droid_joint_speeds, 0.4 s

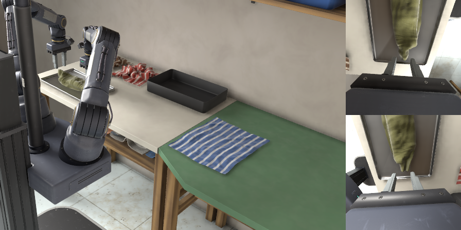R joints -44 69 12 52 -24 76 -31, 442 228 79, 0 0 -100, 100 0 0, 39. L joints 31 25 3 85 -22 62 -110, 441 472 79, 0 0 -100, -100 0 0, 39. Torso joints 417. Base. Camera -753 -1172 919, 70 53 -49, 63 -77 7

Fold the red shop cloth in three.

[0.05, -0.04, -0.01, -0.05, -0.01, 0.06, -0.08, 0.72, -0.11, 0.00, 0.02, -0.05, -0.01, 0.08, 0.13, 0.71, 0.000, 0.000, 0.000, 0.000]
